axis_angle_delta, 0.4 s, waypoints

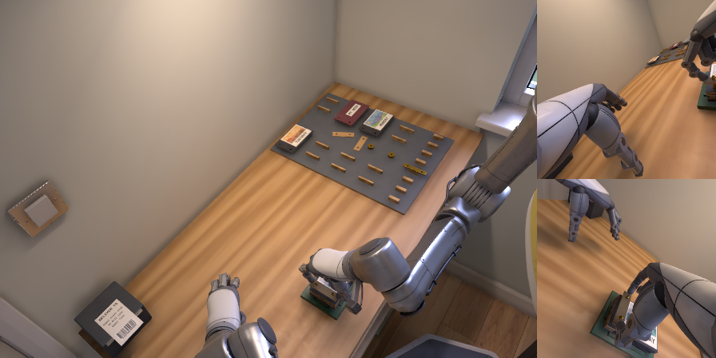R 438 -14 68, 0 0 -100, 95 -32 0, 38, tips 13 14 127, 16 87 127, 7 48 70, -10 45 62. L 610 87 67, 5 -33 -94, -53 79 -31, 104, tips 9 10 133, 25 -112 135, 6 -113 135, -11 -113 131. Base. Camera 342 416 956, 28 -60 -75, -94 -33 -9

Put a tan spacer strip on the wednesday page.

right position: 0.1 0.0 -1.3; gripper: 2.2; thumb: 0.1 0.7 -0.1; index: 0.1 -0.7 -0.1; middle: 0.0 0.0 0.0; ring: 0.0 0.0 0.0
left position: 0.0 0.0 0.0; rotation: 1.00 -0.01 0.07 0.1
